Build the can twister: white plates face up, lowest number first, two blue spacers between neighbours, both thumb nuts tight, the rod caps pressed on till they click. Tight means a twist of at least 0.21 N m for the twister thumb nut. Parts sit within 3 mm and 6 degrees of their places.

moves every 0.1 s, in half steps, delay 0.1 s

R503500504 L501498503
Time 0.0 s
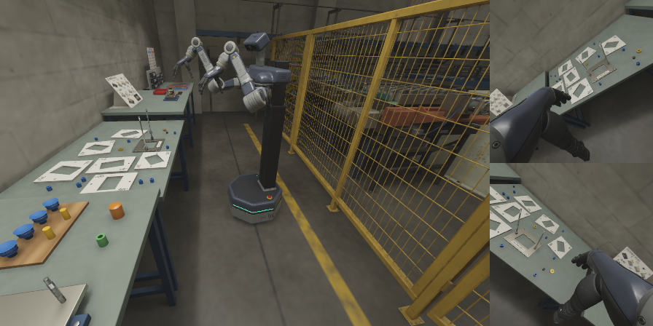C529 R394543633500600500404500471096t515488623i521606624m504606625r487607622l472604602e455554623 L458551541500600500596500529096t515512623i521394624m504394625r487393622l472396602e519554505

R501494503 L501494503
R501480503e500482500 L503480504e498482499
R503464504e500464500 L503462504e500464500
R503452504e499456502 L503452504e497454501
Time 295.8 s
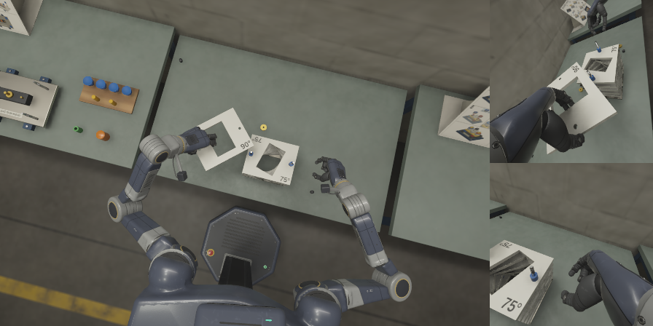C583 R577762274459590511526500596019t515523624i515570626m506544574r490540566l478539559e628736174 L472747292501600501409501458056t515489624i524418625m506418625r490457556l478458551e403742241

L591492451500532496500e539494541
L585496453500528496500e541496537
L569498459500524498500e538496531
L554498469500520498500e528498524
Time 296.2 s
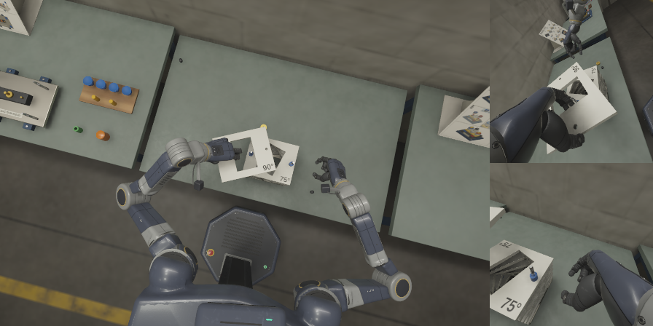C583 R577762274459590511526500596019t515523624i515570626m506544574r490540566l478539559e628736174 L492744281501600500402501481056t515489624i524418625m506418625r490457556l478458551e411740250

L534496480500512498500
hold
L500498496
L498498498502500496500
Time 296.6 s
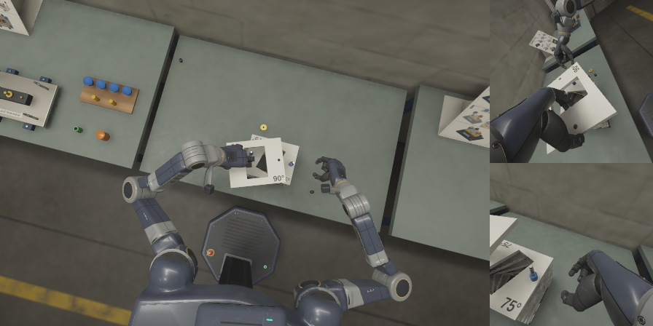C583 R577762274458590511526500596019t515523624i515570626m506544574r490540566l478539559e628736174 L501744277501600500400501491056t515489624i524418625m506418625r490457556l478458551e416738254

L498498498
L498498498500500498500
B501502496
B503509484
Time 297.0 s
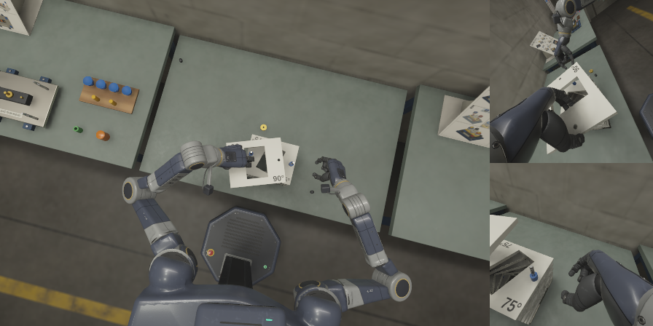C583 R577762274459590511526500596019t515523624i515570626m506544574r490540566l478539559e628736174 L500745277502600500400502491056t515489624i524418625m506418625r490457556l478458551e416739254

B506518467
B509526452
B511532441
B513535436
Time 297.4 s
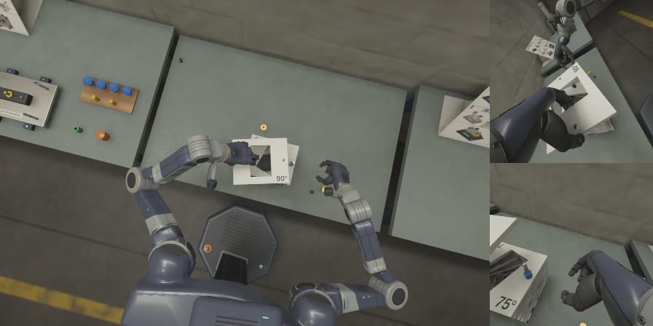C583 R581762270460590515535500594019t515523624i515570626m506544574r490540566l478539559e622736167 L505744280502600500400502501056t515489624i524418625m506418625r490457556l478458551e418739266

B513535435
B512532440
B509527449
R500498494500500500500 B507520463
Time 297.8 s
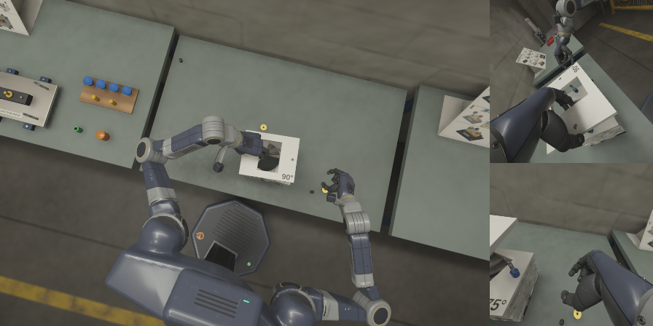C583 R587762263463590522553500585019t515523624i515570626m506544574r490540566l478539559e608736153 L514745288502600499402502520056t515489624i524418625m506418625r490457556l478458551e427739289

B504511480
hold
hold
hold
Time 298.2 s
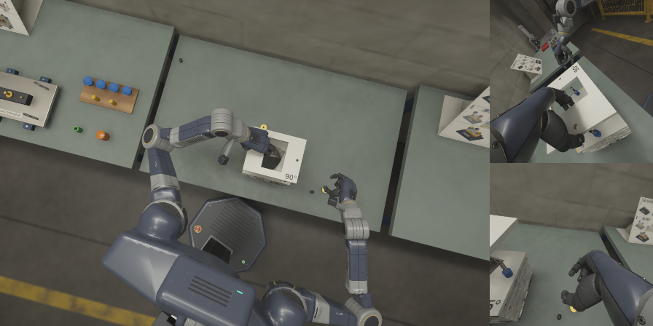C583 R589762260465590525559500581019t515523624i515570626m506544574r490540566l478539559e602736149 L518745290502600499404502527056t515489624i524418625m506418625r490457556l478458551e431739298

hold
hold
hold
hold
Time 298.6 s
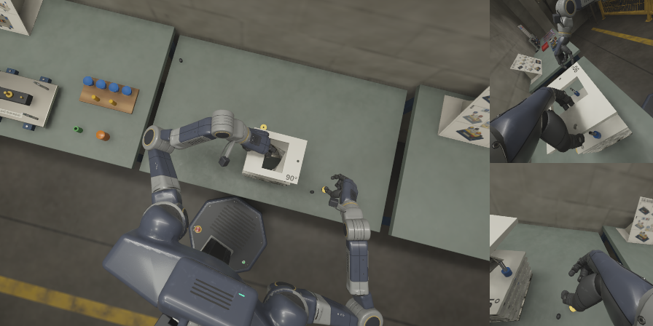C583 R589762259465590525559500581019t515523624i515570626m506544574r490540566l478539559e602736149 L519745289502600499404502527056t515489624i524418625m506418625r490457556l478458551e431739298

hold
hold
L494516498
L490534498500498498500
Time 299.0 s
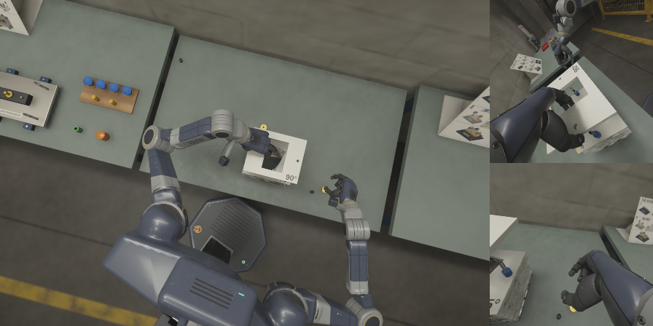C583 R589762259465590525558500581019t515523624i515570626m506544574r490540566l478539559e602736149 L519745289502600499404502527056t515489624i524418625m506418625r490457556l478458551e431739298

L492538498
L496534498
L498520498500500498500
L498508498
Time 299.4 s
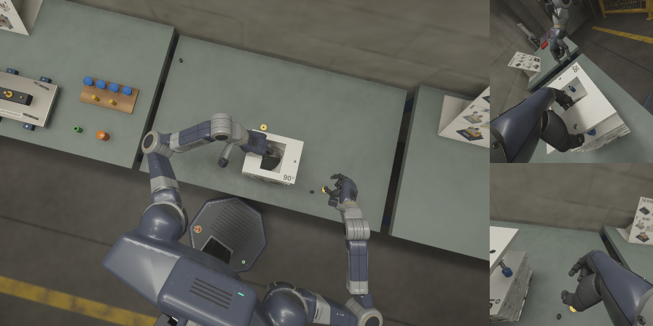C583 R589762259465590525558500581019t515523624i515570626m506544574r490540566l478539559e602736149 L518753289502600499403502526056t515489624i524418625m506418625r490457556l478458551e429745294

L498502498
L498502498t501468493i498517498m501518496
hold
L500500498
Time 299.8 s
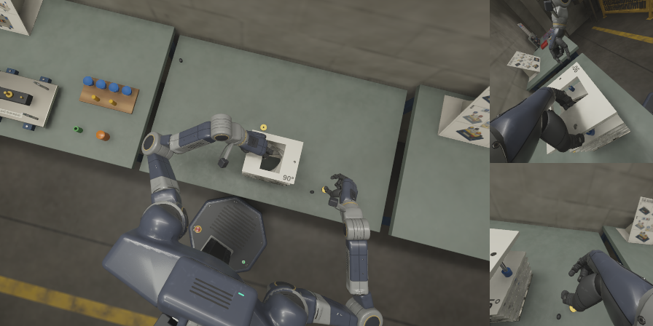C583 R589762259465590525559500581019t515523624i515570626m506544574r490540566l478539559e602736149 L518755289503600499403503526056t515489624i523418625m507418625r490457556l478458551e428747293

hold
L498498498
hold
hold
L498504498500498498500
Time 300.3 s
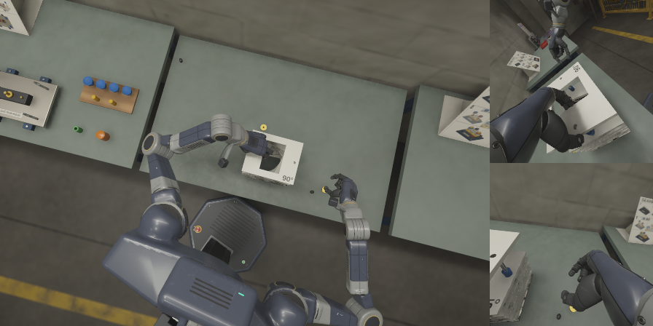C583 R589762259465590525558500581019t515523624i515570626m506544574r490540566l478539559e602736149 L518755289503600499403503526056t514489624i523418626m507418625r490457556l478458551e428747293

L498510498502498498500
L498510498
L498508498
L498508498
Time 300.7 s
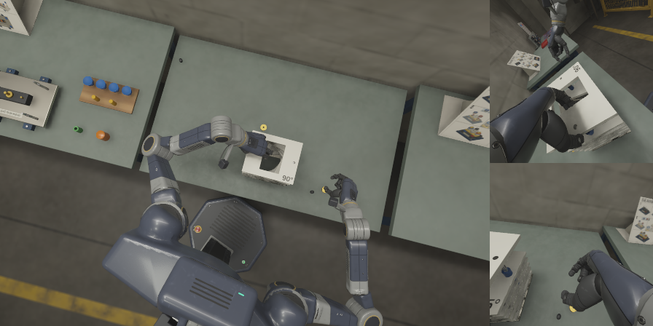C583 R589762259465590525558500581019t515523624i515570626m506544574r490540566l478539559e602736149 L518757289503600500403503525056t514489624i523418626m507418625r490457556l478458551e428749292

L498508498t503467493
L498504498
hold
hold
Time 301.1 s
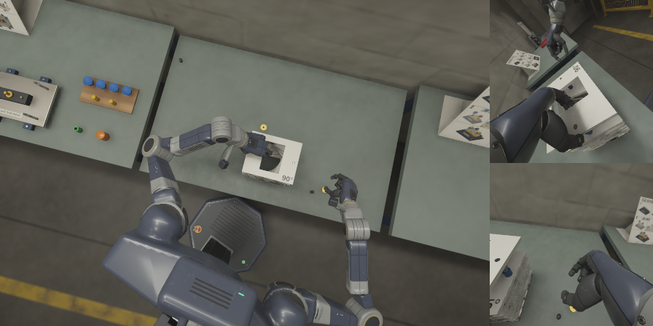C583 R589762259465590525558500581019t515523624i515570626m506544574r490540566l478539559e602736149 L518759289503600500403503525056t515489624i523418626m507418625r490457556l478458551e427750291

L498506498
L500516498500498500500e496504496
L500518498
L498514498
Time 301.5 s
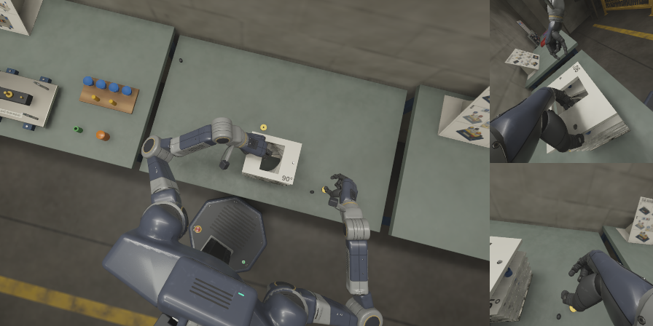C583 R589762259465590525558500581019t515523624i515570626m506544574r490540566l478539559e602736149 L518762289502600500403502524056t515489624i523418626m507418625r490457556l478458551e427751291

L498512498t504467493m499518495
L498508500
L500504498
L502500498
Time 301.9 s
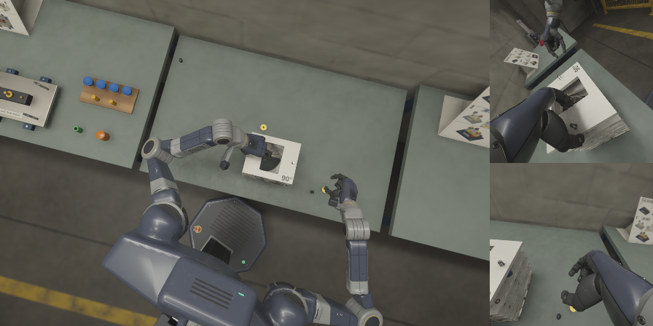C583 R589762259465590525558500581019t515523624i515570626m506544574r490540566l478539559e602736149 L518764289502600500403502524056t515489624i523418626m507418625r490457556l478458551e426753289

L500498500
L498498502
L494498502
L492498498
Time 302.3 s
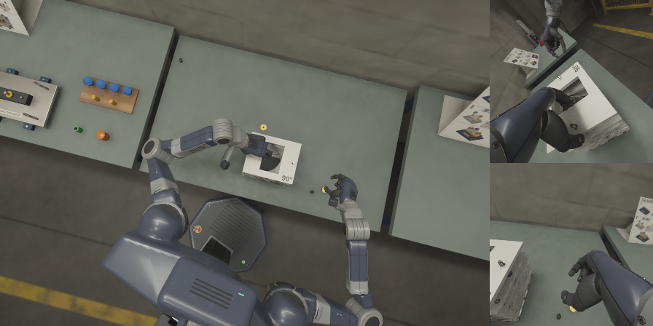C583 R589762259465590525558500581019t515523624i515570626m506544574r490540566l478539559e602736149 L518765289502600500403502525056t515489624i523418626m507418625r490457556l478458551e426753289

L496498494
L498498494
hold
L500500498
